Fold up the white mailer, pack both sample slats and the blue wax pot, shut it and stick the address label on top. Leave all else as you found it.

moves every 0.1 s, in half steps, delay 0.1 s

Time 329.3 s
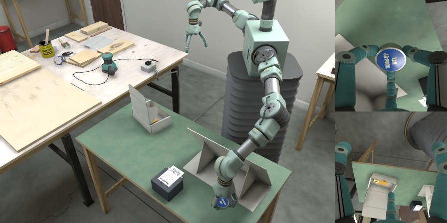C538 R531708696500600500545500410142t500418647i571541647m429541647e572653753 L545777446500600500427500432048t500531646i528483646m472484646e596681479

hold
hold
L503496505
hold
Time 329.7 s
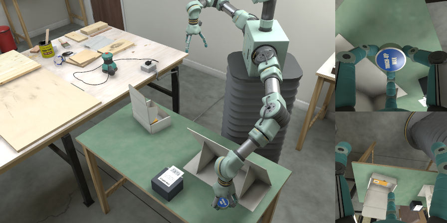C538 R531708696500600500545500411142t500418647i571541647m429541647e572653753 L545777446500600500427500432048t500531646i528483646m472484646e596681479

L501496504
hold
hold
L499452520500502500500
L496410538500504500500
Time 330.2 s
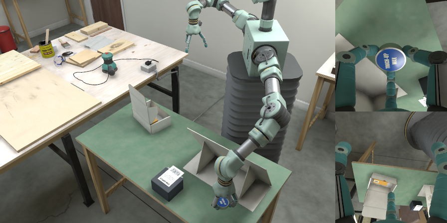C538 R531708696500600500545500410142t500418647i571541647m429541647e572653753 L545777446500600500427500432048t500531646i528483646m472484646e596680479

L494374550500506500500
L493366554500506500500
L493364554500506500500
L491366555500506500500
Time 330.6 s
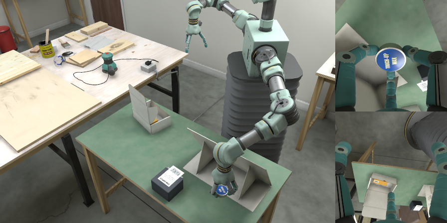C538 R531708696500600500545500410142t500418647i571541647m429541647e572653753 L544760453500600500425500434048t500531646i528483646m472484646e605675478

L491368553500508500500e523488498
L489370555e512494500
L490374559502508498500
L489384567502508498500
